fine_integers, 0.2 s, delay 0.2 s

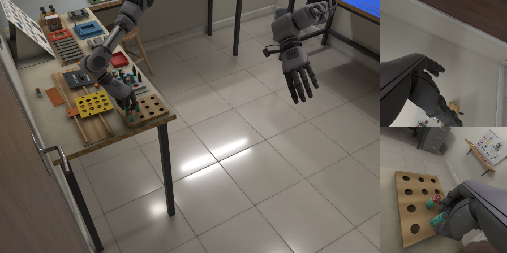R 422 -326 864, 0 0 -100, -9 100 0, 27, tips 15 26 124, 22 68 126, 5 68 125, -11 40 66, -27 38 59. L 480 332 1126, 34 53 -78, -92 2 -39, 96, tips 15 12 123, 26 -105 124, 5 -106 125, -16 -106 122, -40 -102 103. Base. Camera 1366 306 1778, -68 -25 -69, -33 94 -2
42220,-32620,86356,1358,-31364,-33,2681,1471,2607,12432,2235,6812,12563,500,6764,12521,-1132,4025,6603,-2704,3759,5934,48028,33210,112612,-18258,16624,1463,9600,1503,1198,12309,2592,-10542,12444,500,-10618,12530,-1612,-10633,12168,-3972,-10202,10318,0,0,0

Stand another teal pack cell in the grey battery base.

42236,-32624,86375,1352,-31367,-26,1557,1471,3107,12432,2135,6212,12563,500,6264,12521,-1134,4024,6612,-2708,3754,5904,48047,33237,112645,-18257,16623,1462,9600,1500,1195,12310,2592,-10540,12445,500,-10616,12531,-1612,-10633,12168,-3972,-10201,10319,9,7,0
